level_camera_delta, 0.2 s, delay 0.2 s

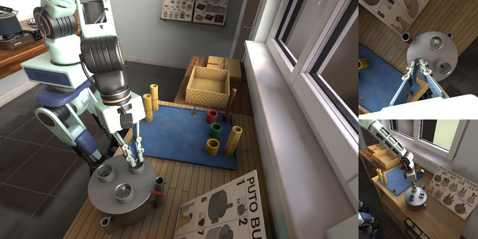R -104 416 306, 14 98 -15, -74 0 -67, 12. Base. Camera 586, 4 66 75, 100 -6 0

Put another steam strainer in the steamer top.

R500504500500500500488
